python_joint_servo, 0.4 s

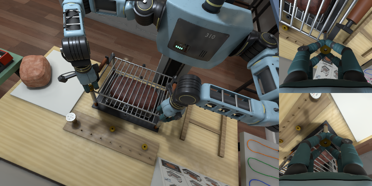R joints 58 84 -56 121 89 -93 164, 387 -353 204, 0 1 -100, -62 -79 0, 0, tips 19 -4 131, 19 6 131, -19 6 131, -19 -6 131. L joints 87 19 -86 106 -92 93 -154, 387 -2 204, 0 0 -100, -50 87 0, 0, tips 19 6 130, 19 -7 130, -19 -6 130, -19 7 130. Torso joints 711. Base. Camera 638 -108 744, -50 -5 -87, -33 93 13
right.servo_j([1.018, 1.473, -0.974, 2.112, 1.553, -1.632, 2.861])
right.gripper.move(0.000)
right.move_thumb(0.019, -0.004, 0.131)
right.move_index(0.019, 0.006, 0.131)
right.move_middle(-0.019, 0.006, 0.131)
right.move_ring(-0.019, -0.006, 0.131)
left.servo_j([1.525, 0.337, -1.508, 1.849, -1.603, 1.627, -2.682])
left.gripper.move(0.000)
left.move_thumb(0.019, 0.006, 0.130)
left.move_index(0.019, -0.007, 0.130)
left.move_middle(-0.019, -0.006, 0.130)
left.move_ring(-0.019, 0.007, 0.130)
torso.move(0.711)
base.move(0.000, 0.000, 0.000)

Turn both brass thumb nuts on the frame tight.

right.servo_j([1.019, 1.468, -0.969, 2.108, 1.555, -1.640, 2.625])
right.gripper.move(0.012)
right.move_thumb(0.018, -0.017, 0.131)
right.move_index(0.019, 0.016, 0.131)
right.move_middle(-0.019, 0.016, 0.131)
right.move_ring(-0.019, -0.016, 0.131)
left.servo_j([1.525, 0.337, -1.504, 1.847, -1.600, 1.632, -2.454])
left.gripper.move(0.013)
left.move_thumb(0.019, 0.016, 0.131)
left.move_index(0.019, -0.016, 0.131)
left.move_middle(-0.019, -0.016, 0.131)
left.move_ring(-0.019, 0.016, 0.131)
